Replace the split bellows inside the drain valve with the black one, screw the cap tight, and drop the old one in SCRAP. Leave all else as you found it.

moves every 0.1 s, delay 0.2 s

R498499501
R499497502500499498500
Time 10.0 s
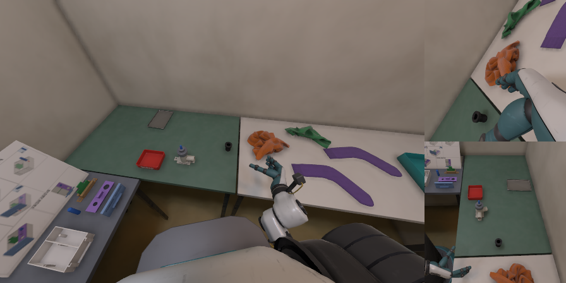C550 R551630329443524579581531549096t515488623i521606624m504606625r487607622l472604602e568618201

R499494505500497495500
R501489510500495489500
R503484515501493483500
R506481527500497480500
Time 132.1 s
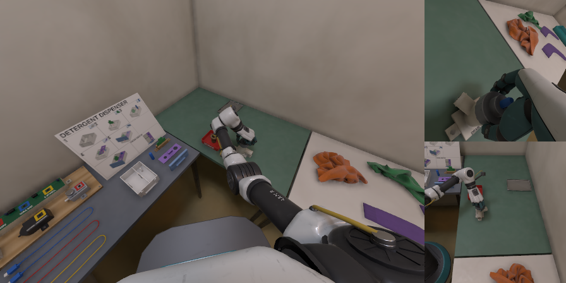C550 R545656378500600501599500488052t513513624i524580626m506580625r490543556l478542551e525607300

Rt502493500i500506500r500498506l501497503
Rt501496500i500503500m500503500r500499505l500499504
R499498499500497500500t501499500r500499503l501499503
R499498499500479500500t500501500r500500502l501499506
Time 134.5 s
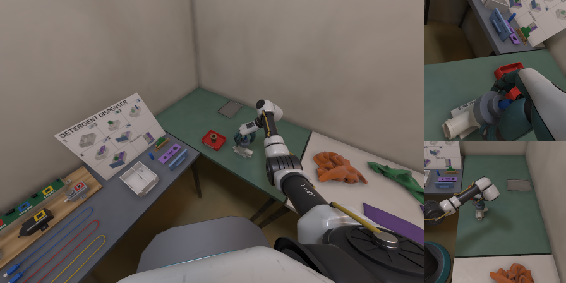C550 R545656378500600500400500493051t515513624i524579626m506578626r490541566l479539559e556602305

R500498498500506500500t501512499i499496499m500495498r500500498l500501498
R500498498500511499500t502521497i499492498m500491497r500500497l500500497
R500498499500524500500t502523496i499490498m500489497l501500497
R500498499500538500500t502523496i499488498m500488497r500500497l501501497
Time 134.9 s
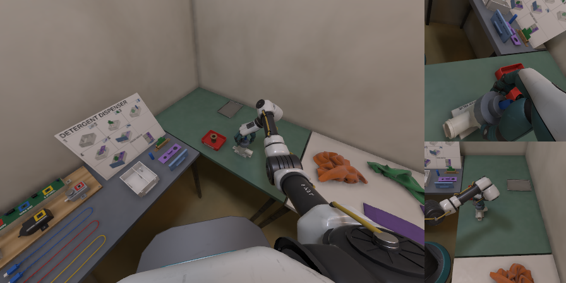C550 R545656378500600500400500500050t514514624i524578625m506578625r490541564l479539558e557604303

R499498498500549500500r500500497l501501497
R499498498500555500500
R499498498501557500500t503522496r500500497l500500498
R499498499501558500500
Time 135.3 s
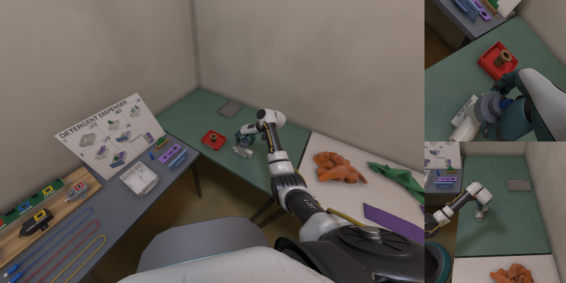C550 R545656378501600500413501549049t514514624i524578625m506578625r490541561l479540555e560614292

R498498499500559500500t504522496r500501497l500500498
R498498499500559500500
R498498499500559499500
R498498499500559499500t504522496r499501498l500501499
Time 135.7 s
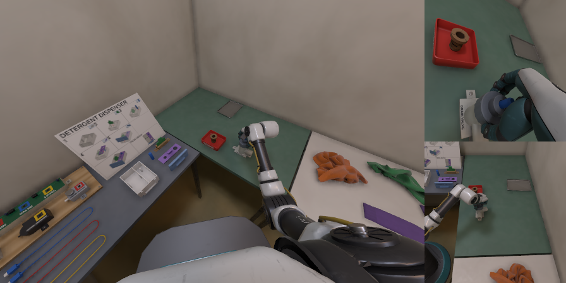C550 R545656378499600500474500597049t514514624i524578625m506578625r490541558l479540552e553625279

R498498499500559499500
R498498499500559499500
R498498500499559499500
R498498500499559499500
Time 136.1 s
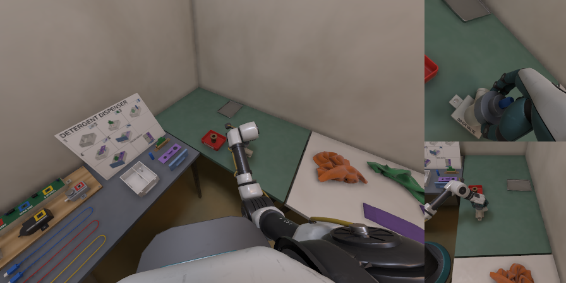C550 R545656378499600500552500585049t515514624i524578625m506578625r490542556l478541551e536626277

R498498500499558499500
R498498500499557499500
R498498500499548499500t502513499i499494500m500493499
R498497500499528499500t501501500i500499500m500499500
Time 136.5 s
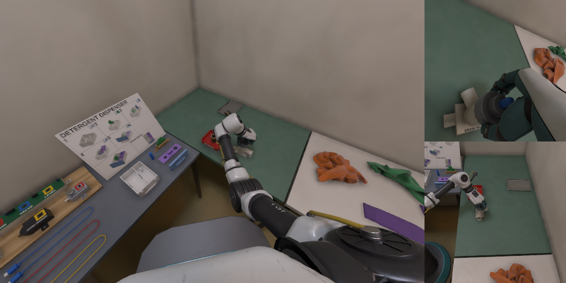C550 R545657378499600501598501522049t514514624i524578625m506577625r490542556l478541551e526617290

Rt501498500i500502500m500502500
R498498499500502500500t502496500i500504500m500504500
Rt502493500i500508500m500508500r500499502l500499502
Rm501508500r500499504l500499503
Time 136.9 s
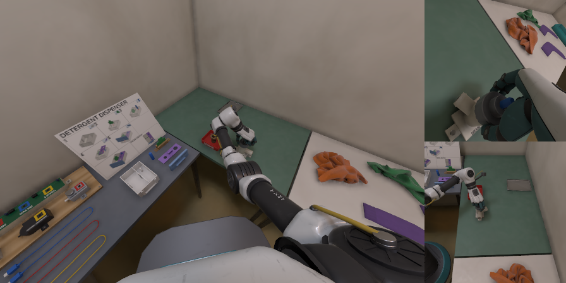C550 R545657378500600500599500487054t514512624i524580625m506580626r490542556l478541551e524607300

Rt500497500i500504500m501504500
R499498499499498500500r500499506l501499505
R499498499499481500500
R500498499500461500500r500500504l501500504
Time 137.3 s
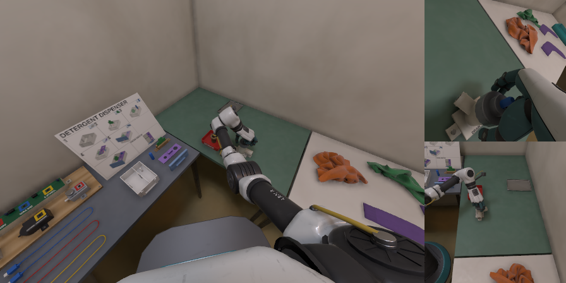C550 R545657378500600500599500488065t515507624i524587625m507587626r490541561l478540555e524607300

R500499497500447500500r500500502l500500502
R500498498501443500500r500500502l500500502
R499498498500440500500
R499498499500440500500
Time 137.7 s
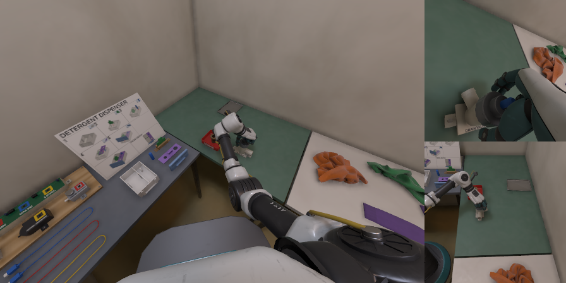C550 R545657378500600500587501549065t515507624i524587625m507587626r490540565l478539559e528620286

R500498500500440500500
R500499500501439500500
R500498499501440500500
R499498499500442500500
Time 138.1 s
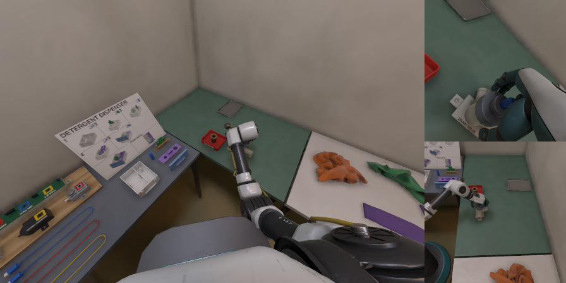C550 R545656378500600499532501595065t515507624i524587625m507587626r490540566l478539560e536626278

R499498499500442501500
R499498500500441501500
R500498499499440501500
R499497500499441501500
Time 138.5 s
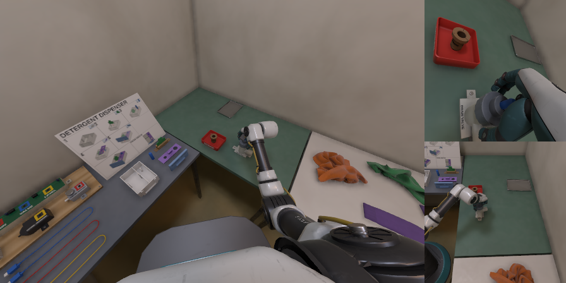C550 R545657378501600500446500584065t515507624i524587625m507587626r490540566l478539560e557623281

R499497499499445501500
R499497499499450501500
R500497499500455500500t500504500i500496500m500496500
R499497499500467501500t500512500i500488500m500488500
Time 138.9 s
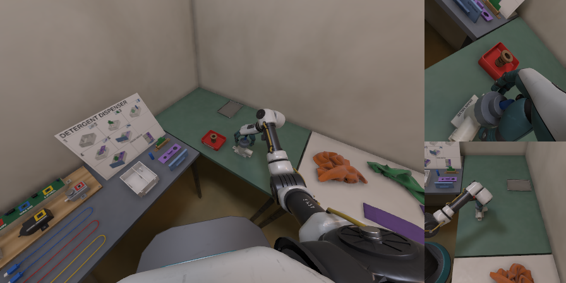C550 R545657378501600500403501523065t515507624i524587625m507587626r490540566l478539560e559610297

R499497498500482500500t500512500i500488500m500488500
R500498497500495500500t500511500i500488500m500487500
R500498498500501500500t501512499i499495499m500496498r500500499l500500499
R500498498500506500500t502530494i498488498m499489496r500500497l501500497
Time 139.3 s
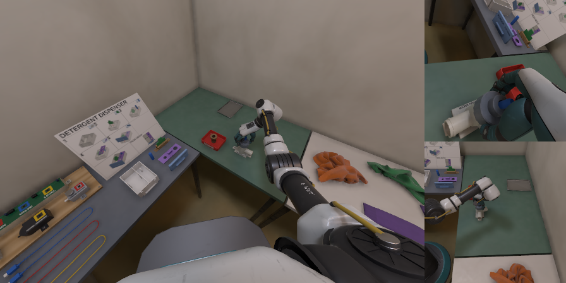C550 R545656378500600500400500492050t515512625i524578626m507577626r490540566l478539560e556602305

R500498498500510499500t505545485i497480495m499481492
R499498498500522499500t506544485i498479495m499480493r500500497l501501497
R499498499500536500500t506546484i498475494m499476492r500500497l501501497
R499498498500546500500
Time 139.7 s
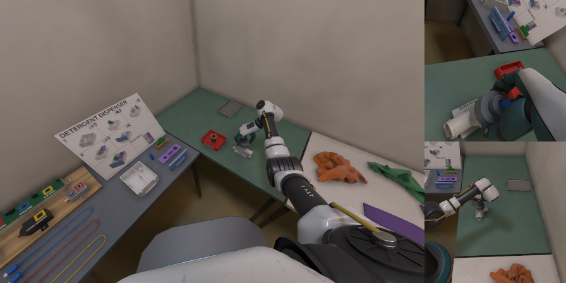C550 R545657378501600500400501502048t514515624i524578626m506578625r490540563l479539557e556604303

R499498498500550500500r500500497l500500498
R499498498501551500500
R498498499501552500500m500476492r500501497l500500498
R498498499501553500500
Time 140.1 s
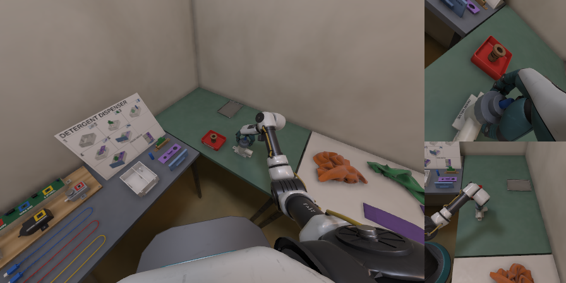C550 R545657378500600499425501567048t513515624i524578626m505578625r490540559l479540554e560619286

R498498499500552500500
R498498499500552499500r500501498l500501499
R498498499500552499500
R498498499500553499500
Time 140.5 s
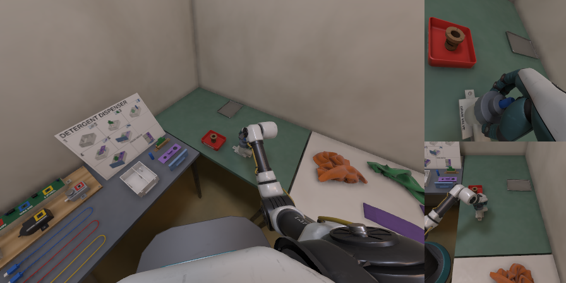C550 R545657378499600499488501599048t513515624i524578626m506578625r490541557l479540552e548626277

R498498499500552499500t508545484r499501499l500501499
R498498500500549499500
R498498500500543499500
R498498500500536499500
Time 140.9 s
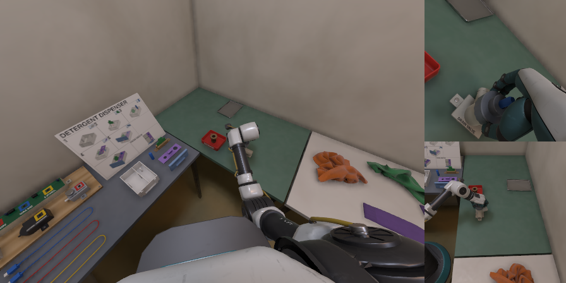C550 R545657378499600500555501584048t513515625i524578626m506577625r490542556l478542551e533625279

R498498500500531499500
R498498500500526499500t511546484r500501500
R499498499500521499500
R499498499499514499500t515546483
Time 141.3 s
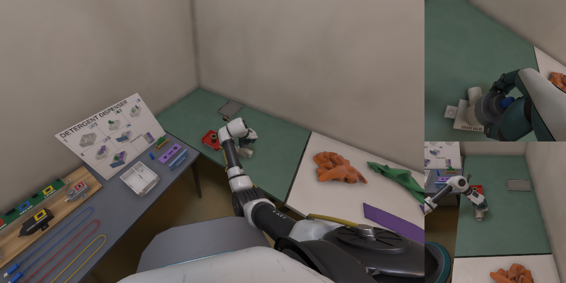C550 R545657378500600501585500553047t508516624i526577626m506578626r489542556l478542551e528621285

hold
hold
R499497499500503500500t517546483i495476493
R499497499500508500500
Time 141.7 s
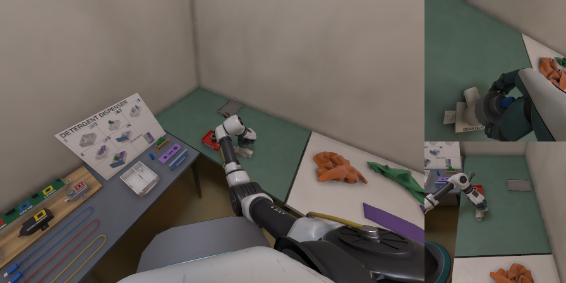C550 R545657378500600500590500543047t508516624i526577626m506578626r490543556l478542551e527619287

R499498499500512500500t518546482i495475493
R499498499500510500500
Rt519546482
hold
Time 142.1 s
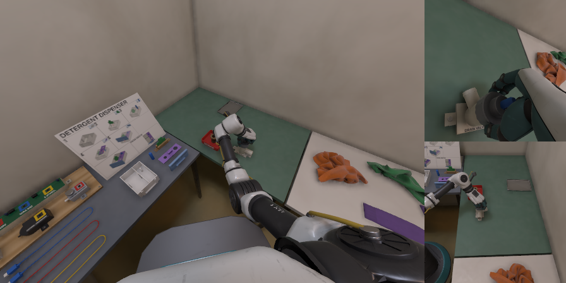C550 R545657378500600500594500534046t508516624i526576625m506578626r490543556l478542551e526617289

hold
R499498498500508500500
R499498498500513500500t519546482i494476493m499475491
R500498498500512500500
R500497497t520546482
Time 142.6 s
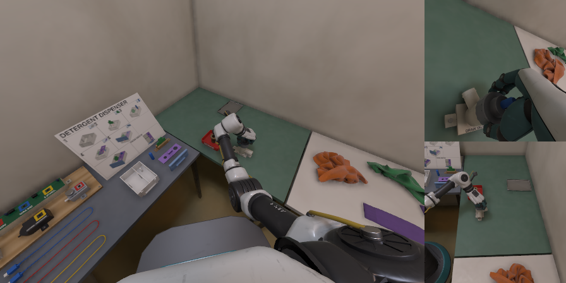C550 R545657378500600500595500530047t510516624i527576625m506579626r490543556l478542551e526617290

hold
hold
R500498496500509500500
R500498497500514500500
R500498497499513499500
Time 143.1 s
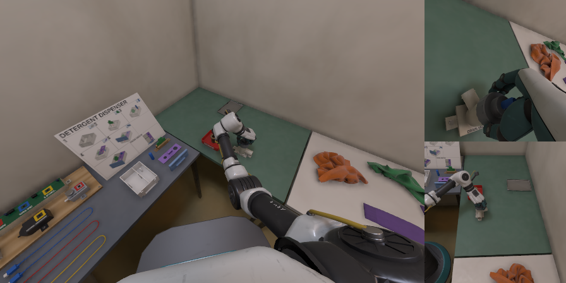C550 R545657378500600500597500525047t510516624i526576625m507579626r490543556l478542551e525615291

hold
R500498494499505500500
Rt491536486i497480495m500476492
Rt485524490i498483495
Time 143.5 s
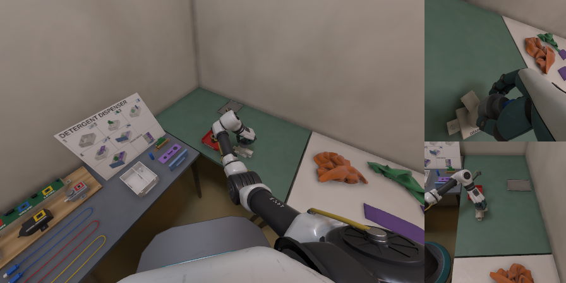C550 R545657379501600501599499515037t530524623i524573625m506578626r490543556l478542551e525613293

R496497490499505500500t483512497i499488497m500482494
R496497490499510500500t482508499i499490498m500485495
R496497490499511500500t481505500i498492498m500486496
Rt481501501i498495498m500488496
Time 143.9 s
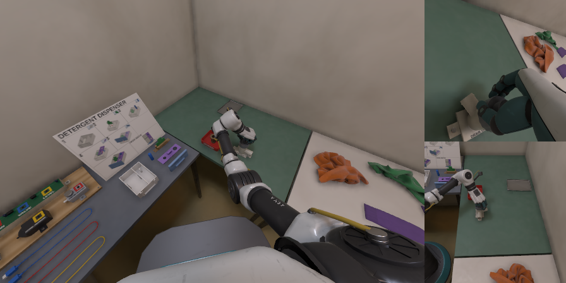C551 R545657378501600501600499510019t537538618i524569625m506575625r490543556l478542551e524611294

Rt481497502i498498499m500491497
R497499489499501500500t482495502i499499499m500492497
R496499489t482500501i499496499m500490497
Rt483509498i499492499m499486496
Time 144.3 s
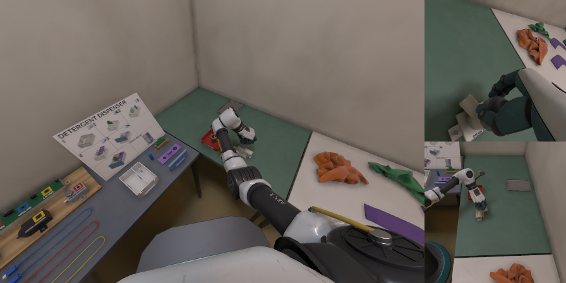C551 R545656378500600501600500502024t535535620i524570624m506576626r490543556l478542551e524610295

R496500490498501500500t485521492i498486496m499481493
R496500490498510500500t485522492i498485496m499480493
R496500489498518501500t485525490i498481495m499475492
R496499489498516501500t485522492i498482496m499476493
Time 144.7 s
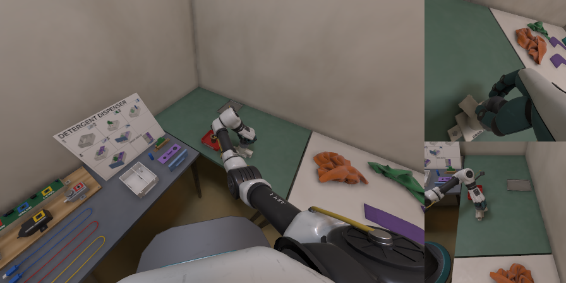C551 R546656379501600502600499499024t535534620i524570624m507576625r490543556l478542551e524609297

Rt486520492i497485496m498477493
Rt486514495i497489497m497481494
Rt485501501i498495499m498486496
R492500488498501500500t484495503i499498500m498489497
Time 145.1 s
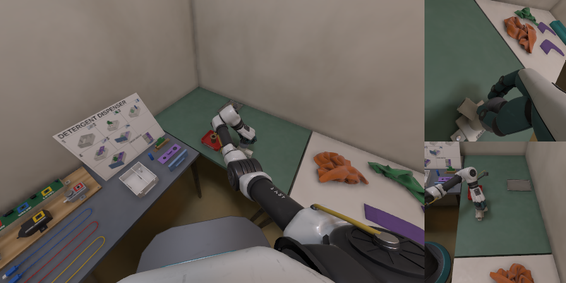C551 R546656378501600501598500483015t533540619i524566624m508573626r490543556l478542551e524605300

Rt484492504i499499500m499491498
R492501488t483490504i499500500m498493498
R492502489498498501500t483488504i500501500m499494498l500500501
R491502489498495501500t482481504i500508501m499502499r500498503
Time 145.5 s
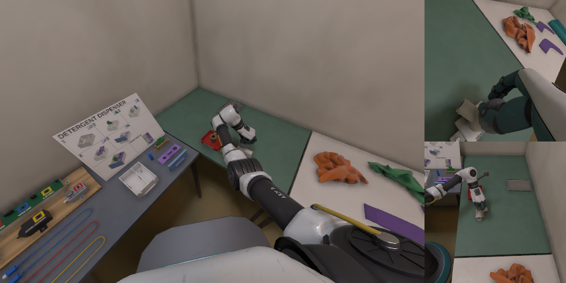C551 R546656379501600502598499482016t533539620i524567625m508573626r490543556l478542551e524605300

R491502490498493501500t484472504i500516500m499510499r501497506l501499504
R491502490498494500500t484469504i500517500m499512499r500498509l501498505
R493503492498495500500t482469502m500511499
Rt483484499m500505500r500500504
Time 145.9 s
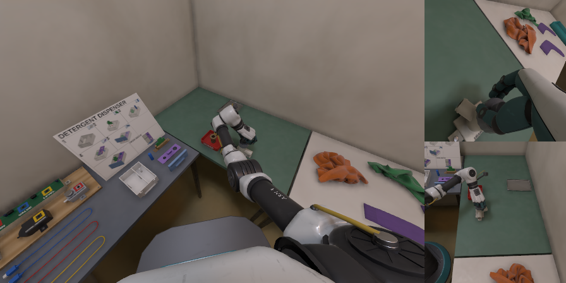C551 R546655378501600502599500485028t535533621i523575626m507577626r490541559l478541552e524606300

Rt493497499r500500502l500500502
Rt498503500
Rm500499500l500500502
Rt502503501
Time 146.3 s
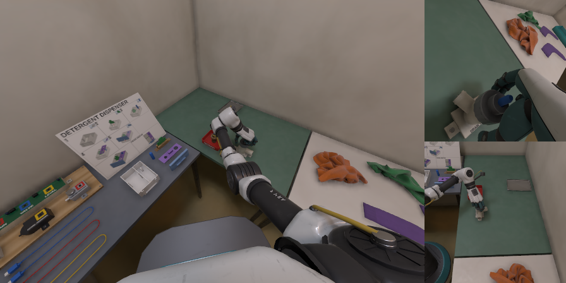C550 R545656378501600500599499489069t513503624i524586625m506587625r490540566l478540557e525607301

hold
R498498498
R498498498l501499501
hold
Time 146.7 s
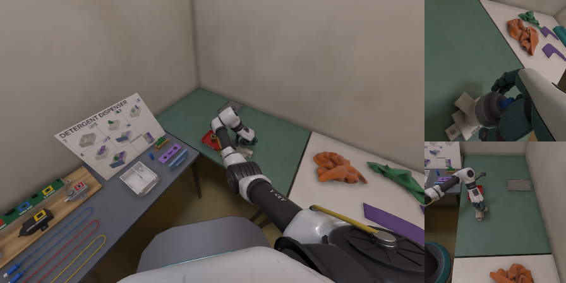C550 R545657378500600500599500489064t515507625i524586625m506586625r490540566l478540559e524607300

R499498499
hold
hold
R499498499500480500500
R499498499500459500500
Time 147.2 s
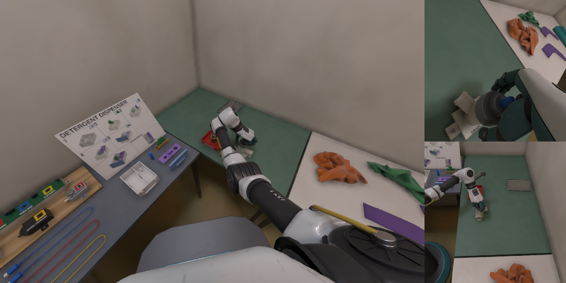C550 R545657378500600500599500489064t515508625i524586625m506586625r490540566l479539560e524607300

R499499497500447500500
R500498498501446500500
R500498499500446500500
R500498499500449500500t500504500i500494500m500494500
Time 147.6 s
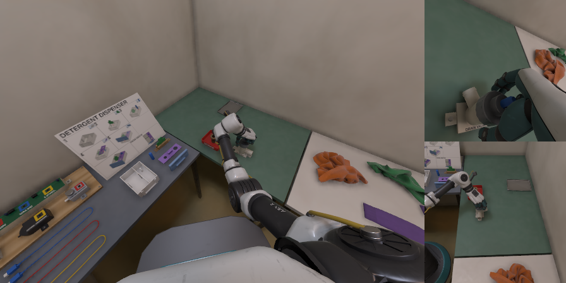C550 R545657378500600500591500542064t515508625i524586625m506586625r490540566l479539560e526617289

R500498499501465499500t500510500i500488500m500488500
R499499499501483500500t500510500i500488500m500488500
R498499499500496500500t500510500i500492500m500492500
R498499499500502500500t500506499i500497499m500496498r500500499
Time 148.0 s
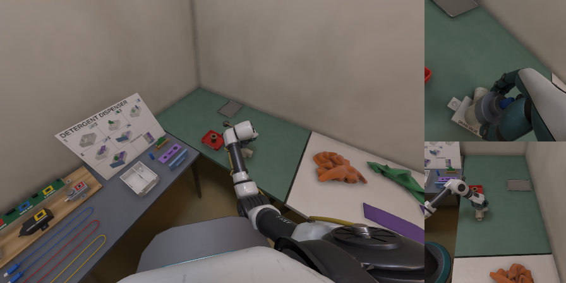C550 R545656378500600501552499586051t515513625i524578626m506579626r490540566l479539560e533625278

R498499498500507500500t502525495i499489498m500489496r500500497l500500498
R498499498500510500500t504540488i498481496m499481493
R498498499500516500500t505543486i498478495m499478493r500500497l501500497
R499498499500519500500t506544485i497475494m499475492r500500497l501501497
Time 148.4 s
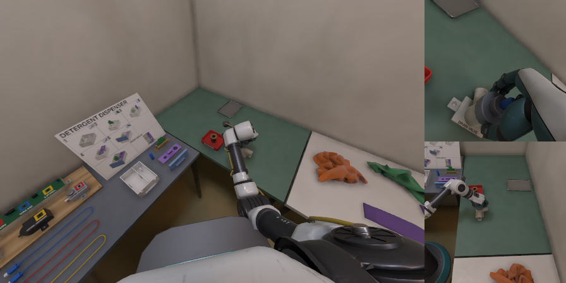C550 R545657378500600500556499583049t514515624i524578625m506579625r490540565l479539559e533625279

R499498499500514500500i497474494m500474492r500500497
Rt507544484r500500497l500500498
Rr500500497l500500498
hold
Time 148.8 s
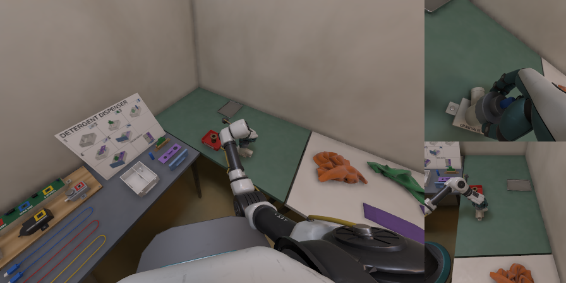C550 R545657378500600500571499571047t513516625i525577625m506578625r490540561l479540555e530623281

Rr500501497l500501498
R499498499500506500500
R499498499500516500500
R499498499500519500500t508544484r500501499l500501499
R499498499500512500500
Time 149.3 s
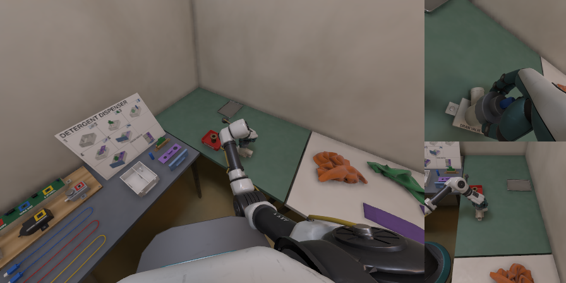C550 R545657378500600500574499567047t513516624i525577625m506578626r490541557l479540552e529622283

hold
R499498498t510545484r499501499l500501499
hold
R499498498500503500500
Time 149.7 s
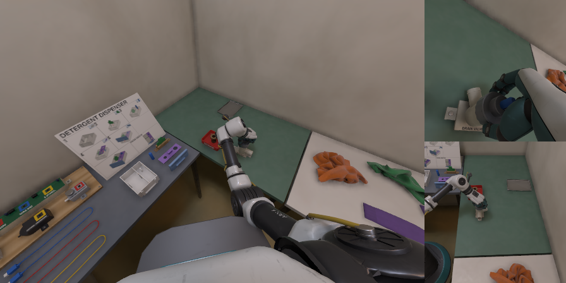C550 R545657378500600500583499556047t512516624i525577625m506578626r490541557l478541552e528621284

R499498498500512500500
R499498498500520500500t511545483r500501500
R499498499499516500500
hold
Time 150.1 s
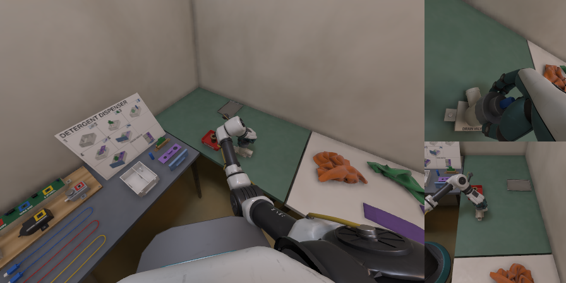C550 R545657378500600501589499545047t513516624i525577626m506578626r490542556l478542551e526619286

hold
hold
R499498498500507500500
R498498498500512500500
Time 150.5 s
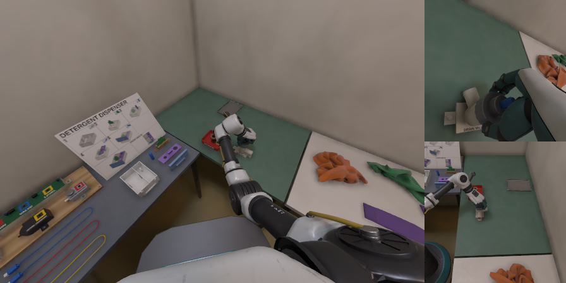C550 R545657378501600500592500540047t513516624i525577626m506578626r490543556l478542551e526618288

R498498499500511500500
Rt513544484i495474493m499474491
hold
hold
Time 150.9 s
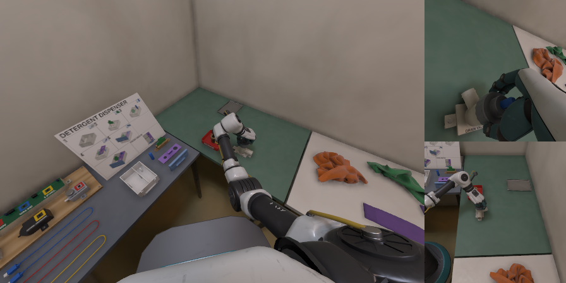C550 R545657378501600500595499530047t511516624i526577626m507579626r490543556l478542551e525616290

R499498498500507501500t516545483
R499498498500512500500
R499498498500511500500
R499498497500507500500t519545483
hold
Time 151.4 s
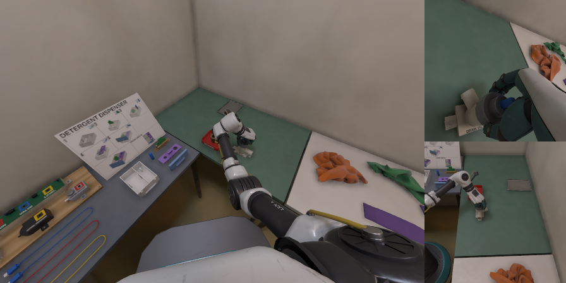C550 R545657378501600500597499523047t509516624i526576626m508579626r490543556l478542551e525615292

Rt522545483
hold
R499498497499501500500t513524495i496487497m498486496
R499498497499497500500t499500500i500499500m500499500
R499498497500496500500t499498500i500502500m500502500
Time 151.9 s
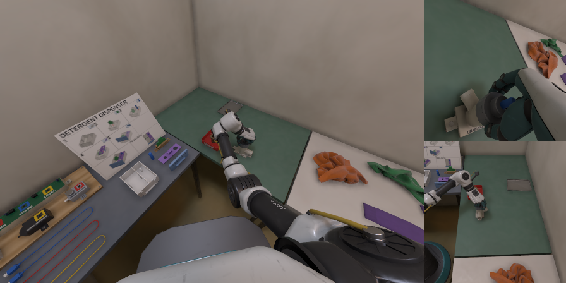C550 R545657378501600501598499522047t509516624i526576626m508579626r490543556l478542551e525615292

R499498497500498501500t499496500i500504500m500504500
Rt501489499i499509500m500509500r500499502l500499501
Rt504489499i498513499m499513499r500498504l501498504
R500496499501500500500t505490500i497514499m498512499r500499503l500499503
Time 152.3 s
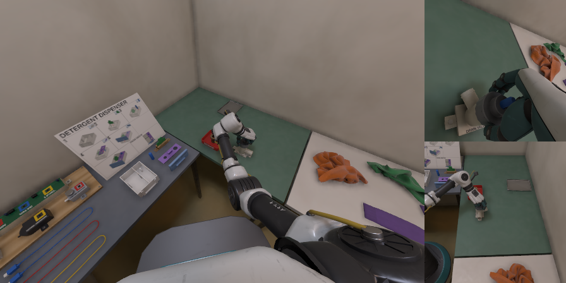C550 R545657378500600500596500527055t508512624i527581626m508583626r490543556l478542551e525616291

R500491499503498501500t504493501i498509500r500499506l501498505
R500482498506496503500t503496501i499503500m499501500l500500503
R500473497509494505500r500499505l500500503
R503466497512492506500i500499500r500500502l500500502
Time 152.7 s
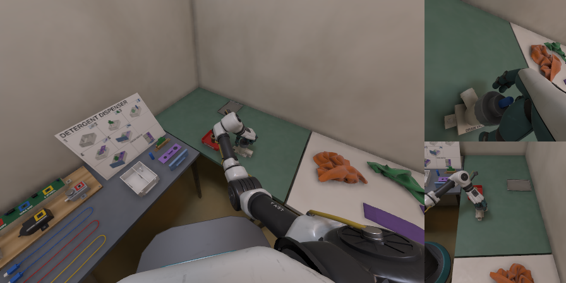C550 R545655378499600502596500528081t513500624i524596625m507596625r490541562l478540556e526617289

R507462497515490507500r500500502
R516465497515489507500
R528471496515489508500l501500501
R540477496516489508500
